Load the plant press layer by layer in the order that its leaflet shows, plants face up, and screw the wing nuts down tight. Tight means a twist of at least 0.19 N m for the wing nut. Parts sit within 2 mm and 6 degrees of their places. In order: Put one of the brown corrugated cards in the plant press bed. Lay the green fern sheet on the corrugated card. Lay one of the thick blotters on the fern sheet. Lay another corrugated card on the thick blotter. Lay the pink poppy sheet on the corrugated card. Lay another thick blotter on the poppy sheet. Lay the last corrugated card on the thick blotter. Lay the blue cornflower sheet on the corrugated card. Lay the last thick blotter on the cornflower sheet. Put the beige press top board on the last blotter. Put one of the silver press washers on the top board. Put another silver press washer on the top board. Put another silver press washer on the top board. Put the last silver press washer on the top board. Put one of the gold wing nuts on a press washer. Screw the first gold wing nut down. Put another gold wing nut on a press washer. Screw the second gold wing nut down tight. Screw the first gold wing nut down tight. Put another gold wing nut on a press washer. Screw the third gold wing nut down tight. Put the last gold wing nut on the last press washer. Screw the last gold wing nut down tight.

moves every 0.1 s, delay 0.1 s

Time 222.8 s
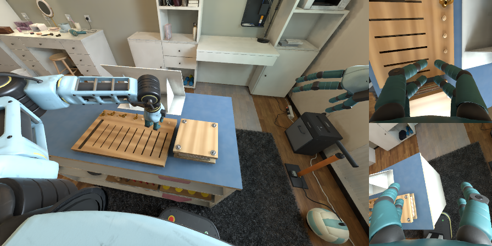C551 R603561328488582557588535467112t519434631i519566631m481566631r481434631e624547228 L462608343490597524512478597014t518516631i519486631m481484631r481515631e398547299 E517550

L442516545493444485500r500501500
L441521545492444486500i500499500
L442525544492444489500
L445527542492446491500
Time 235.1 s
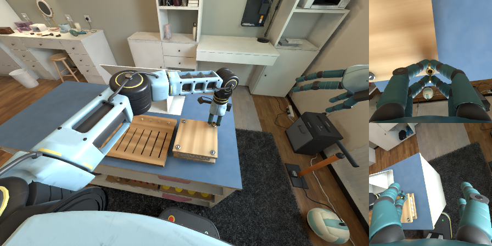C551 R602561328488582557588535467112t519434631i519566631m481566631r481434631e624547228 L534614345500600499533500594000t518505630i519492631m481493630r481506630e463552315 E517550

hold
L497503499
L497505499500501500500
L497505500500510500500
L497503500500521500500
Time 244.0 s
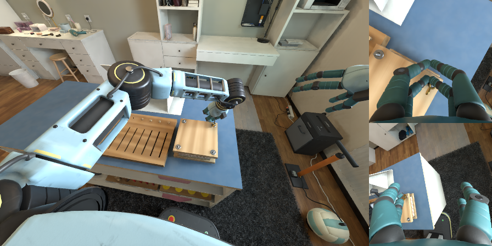C551 R603561328488582557588535467112t519434631i519566631m481566631r481434631e624547228 L531611352487592538594500533000t518506630i519493631m481493631r481507629e465546314 E517550

L474480506499490495500t500501500i500500499m500500499r500503501
L452484510498482491500t500507501i500494500m500493500r500506501
L432490514496475489500t500511501i500490501m500489501r500508501
L421496515495471487500
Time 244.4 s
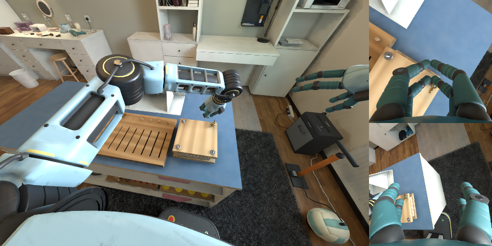C551 R602561328488581557588536467112t519434631i519566631m481566631r481434631e623547228 L522606355488593535590495544004t518510631i519490630m481491630r481511630e452543316 E517550

L416501515494470488500
L415504513494470489500t500501500
L414507512494471490500
L414508511494471491500e432505482
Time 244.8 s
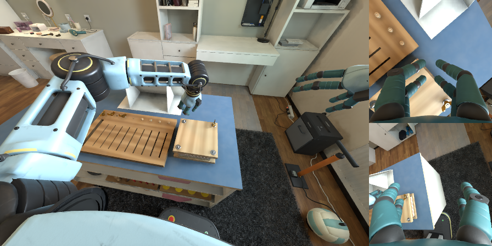C551 R603561328488582557588535467112t519434631i519566631m481566631r481434631e624547228 L497606359491596527570487570018t518517631i519483631m481483631r481516631e428544315 E517550

L413509511494471492500t500499500i500501500m500501500e437507478
L413509510494471492500e443506475
L414510510494471493500
L414510510494471494500
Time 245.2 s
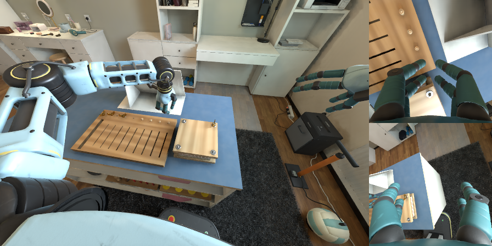C551 R603561328488582557588535467112t519434631i519566631m481566631r481434631e624547228 L469608362494598518543486589017t518516631i519484631m481484631r481517631e408546307 E517550

L415510510493471494500
L415511510493472495500
L416514511493473496500
L418518512494475497500
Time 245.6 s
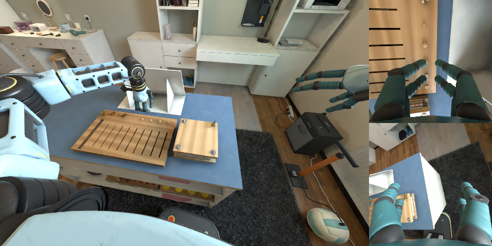C551 R603561328488582557588535467112t519434631i519566631m481566631r481434631e624547228 L442611366497600509512491599016t518516631i519484631m481484631r481517631e397550299 E517550

L422523512495477497500
L428526512496479498500
L442524510496484499500
L458518507497489500500
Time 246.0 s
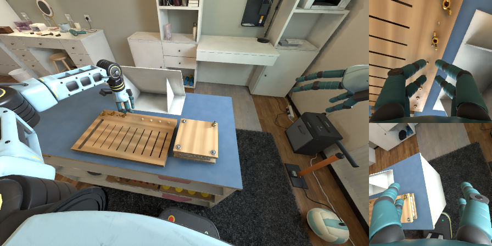C551 R603561328488582557588535467112t519434631i519566631m481566631r481434631e624547228 L415619370500600501483499599016t518516631i519484631m481484631r481517631e394553296 E517550

L477510504499494500500
L490505502
hold
hold
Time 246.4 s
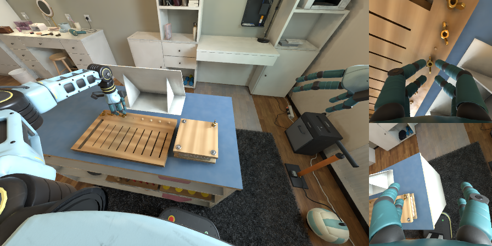C551 R603561328488582557588535467112t519434631i519566631m481566631r481434631e624547228 L409622371500600500478500598016t518516631i519484631m481484631r481517631e394554297 E517550

hold
hold
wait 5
L501500499e502496501
L502500498e502495502
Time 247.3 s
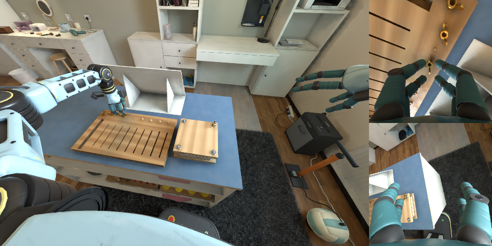C551 R603561328488582557588535467112t519434631i519566631m481566631r481434631e624547228 L409622371500600500478500598016t518516631i519484631m481484631r481517631e395554297 E517550

hold
L501500499
hold
hold
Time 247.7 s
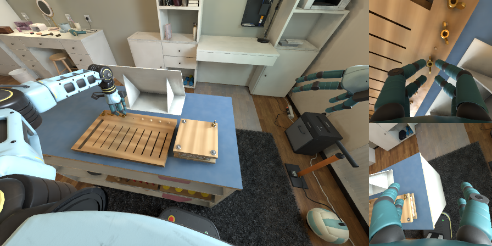C551 R603561328488582557588535467112t519434631i519566631m481566631r481434631e624547228 L410622371500600500478500598016t518516631i519484631m481484631r481517631e395553297 E517550

hold
L500503499
L500506499500499500500
L500513498
L499518498
L499519498500499500500
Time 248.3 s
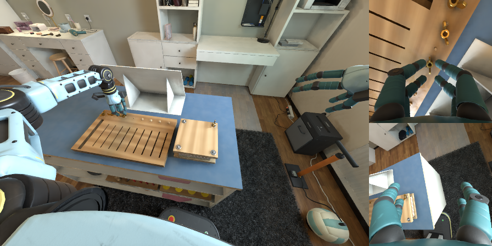C551 R603561328488582557588535467112t519434631i519566631m481566631r481434631e624547228 L410624371500600500478500597016t518516631i519484631m481484631r481517631e395554297 E517550

L499516499t500494500i500506500m500505500r500496500
L500510498
Lt500494500i500506500m500505500r500496500
Lt500494500i500506500m500505500r500496500
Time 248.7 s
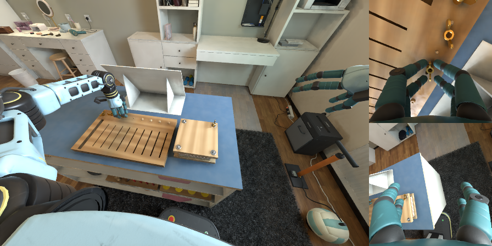C551 R603561328488582557588535467112t519434631i519566631m481566631r481434631e624547228 L409629371500600500477500597005t518510631i519489631m481489631r481513631e395556298 E517550

L500501499t500494500i500506500m500505500r500496500
Lt500499499i500501499m500505500r500496500
Lt500500499m500505500r500496500
Lt500492497i500511495m500508496r500493497
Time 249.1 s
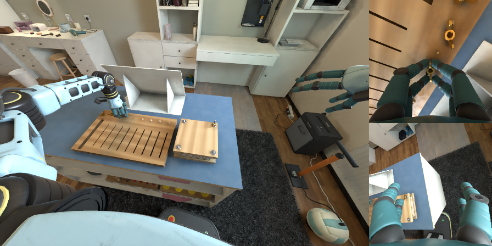C551 R603561328488582557588535467112t519434631i519566631m481566631r481434631e624547228 L409629371500600500477500597002t518508632i519491632m481492632r481510631e395556298 E517550

Lt500480490i500528484m500525485r500475486
Lt500471481i500541469m500538469r500462470
Lt500469478i500544463m500540464r500459465
Li500543463r500460466
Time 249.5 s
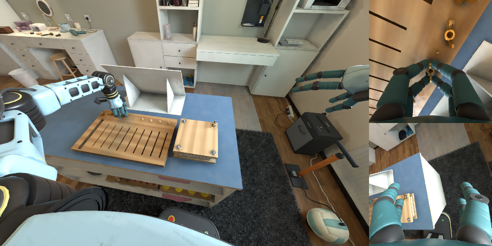C551 R603561328488582557588535467112t519434631i519566631m481566631r481434631e624547228 L409629371500600500477500597000t518506631i519493631m481494631r481508630e395556298 E517550

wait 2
L500497499
L500492499
L501484499
L503476498500499500500
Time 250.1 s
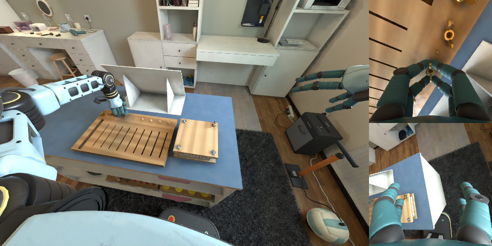C551 R603561328488582557588535467112t519434631i519566631m481566631r481434631e624547228 L410626371500600500477500597000t518506630i519493631m481495630r481508630e395555297 E517550

L513468494500497500500
L526464488500494500500
L543463479500491500500
L556464471499489500500
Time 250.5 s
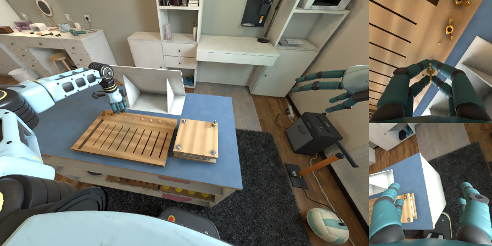C551 R603561328488582557588535467112t519434631i519566631m481566631r481434631e624547228 L416616368500600501472499596000t518506630i519493631m481495630r481508630e393552295 E517550

L565469464499489500500
L570476459499490500500
L572481456499491500500e506488505
L573484455499492499500
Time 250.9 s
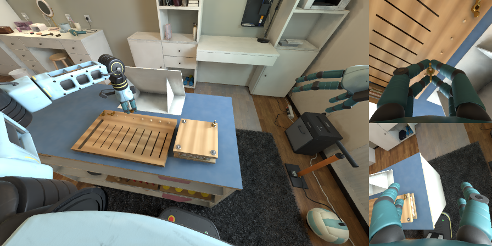C551 R603561328488582557588535467112t519434631i519566631m481566631r481434631e624547228 L437607357499600501461499592000t518506630i519493631m481495630r481508630e392550294 E517550

L573484454499492499500
L573486453499493499500
L572488453499493499500
L572491453499493499500
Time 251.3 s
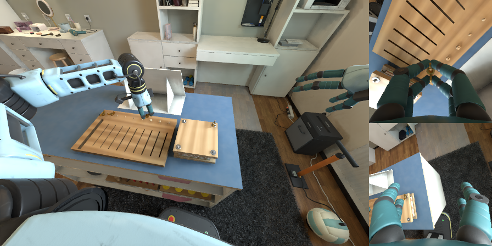C551 R603561328488582557588535467112t519434631i519566631m481566631r481434631e624547228 L461602343499600501453499588000t518506630i519493631m481495630r481508630e398546299 E517550

L571499453498494499500e537487526
L569508453499495499500
L566518454499496499500
L561524456
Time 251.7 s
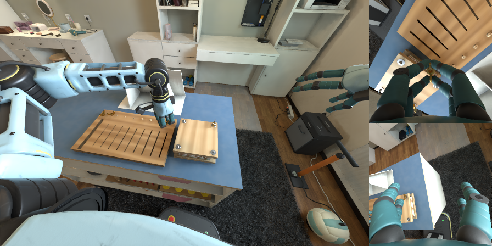C551 R603561328488582557588535467112t519434631i519566631m481566631r481434631e624547228 L486603327499600501447499585000t518506630i519493631m481495630r481508630e410543308 E517550

L550523463499498499500
L536519472
L520512483
L509506492
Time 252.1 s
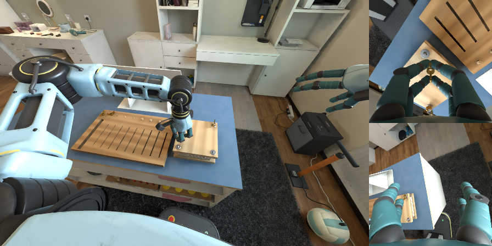C551 R603561328488582557588535467112t519434631i519566631m481566631r481434631e624547228 L497609319499600500446499584000t518506630i519493631m481495630r481508630e421543313 E517550

hold
Lt500471479i500542464m500540463r500460465
hold
hold
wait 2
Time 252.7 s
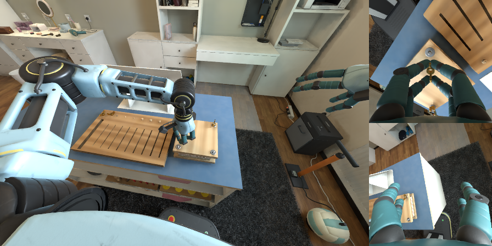C551 R603561328488582557588535467112t519434631i519566631m481566631r481434631e624547228 L498609318500600500446500584000t518506630i519493631m481495630r481508630e422544313 E517550

L499501499
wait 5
L498501499
hold
hold
L499501500
hold
hold
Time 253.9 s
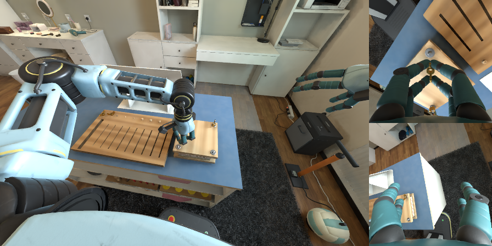C551 R603561328488582557588535467112t519434631i519566631m481566631r481434631e624547228 L497609318500600500446500584000t518506630i519493631m481495630r481508630e422544313 E517550

L497502497t500471481
L493503495
L488505491
L484506489
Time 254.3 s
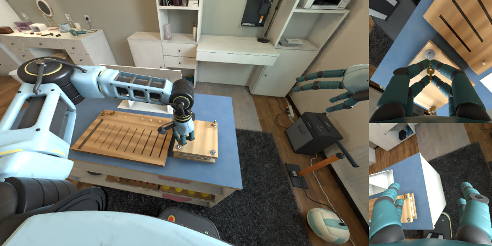C551 R603561328488582557588535467112t519434631i519566631m481566631r481434631e624547228 L495610317500600500446500584000t518506630i519493631m481495630r481508630e420544313 E517550

L484507488
L487508491
L492507494
L496506497500501500500
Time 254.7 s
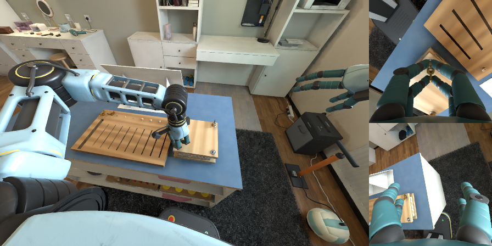C551 R603561328488582557588535467112t519434631i519566631m481566631r481434631e624547228 L492612314500600500446500584000t518506630i519493631m481495630r481508630e416545312 E517550

L497504498500508500500
L497504498500515500500e499497499
L498504497500521500500
L501503497500524500500
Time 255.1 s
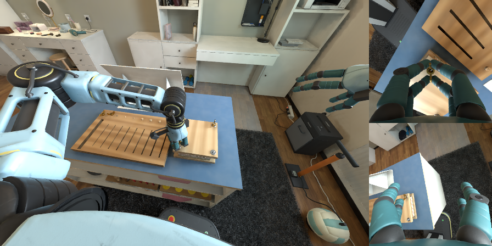C551 R603561328488582557588535467112t519434631i519566631m481566631r481434631e624547228 L491613314500600500457500590000t518506630i519493631m481495630r481508630e416545311 E517550

L502503499500525500500
L503503501500525500500
L501503503500525500500
L499502504500525500500
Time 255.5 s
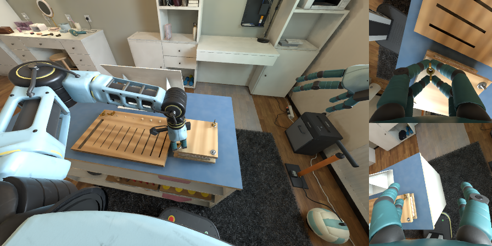C551 R603561328488582557588535467112t519434631i519566631m481566631r481434631e624547228 L492614314500600500484500599000t518506630i519493631m481495630r481508630e417546312 E517550

L497501502500525500500
L495501501501525500500
L496501499501525500500
L496501498500525500500
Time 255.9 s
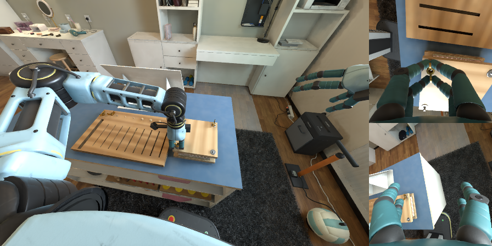C551 R603561328488582557588535467112t519434631i519566631m481566631r481434631e624547228 L491614314500600500512500599000t518506630i519493631m481495630r481508630e416546312 E517550

L498501499500523500500
L499502499500521500500e501495500
L499503500500517500500
L499504500500513500500
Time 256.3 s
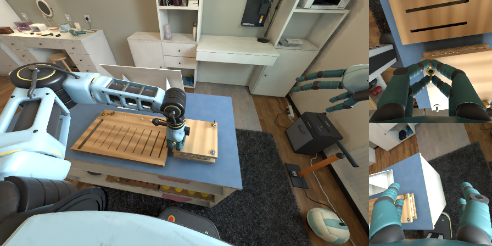C551 R603561328488582557588535467112t519434631i519566631m481566631r481434631e624547228 L491614314500600500536500593000t518506631i519493631m481495630r481508630e416546312 E517550

Li500542465m500540462r500460464
hold
hold
hold
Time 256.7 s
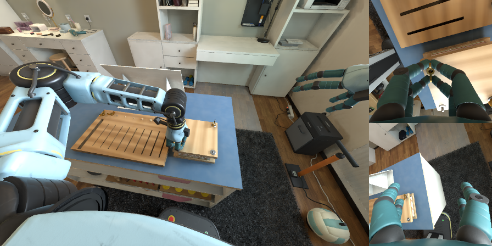C551 R603561328488582557588535467112t519434631i519566631m481566631r481434631e624547228 L491615314500600500542500591000t518506630i519493631m481495630r481508630e416546312 E517550

L499502500
L499504500500502500500
L499504500500510500500
L498503500500521500500
L498502500500538500500
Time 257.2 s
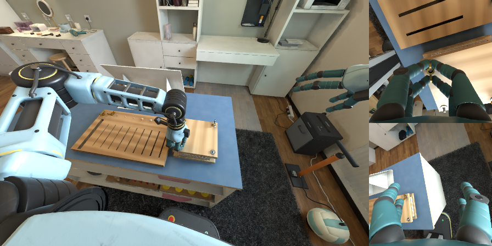C551 R603561328488582557588535467112t519434631i519566631m481566631r481434631e624547228 L491615314499600500550501587000t518506630i519493631m481495630r481508630e417546312 E517550

L498502500500552499500
L498502500500560499500
L499503500500560499500t500478487i500534477m500534474r500467475
L499502501500544500500t500492496i500513494m500513493r500487493e500498500
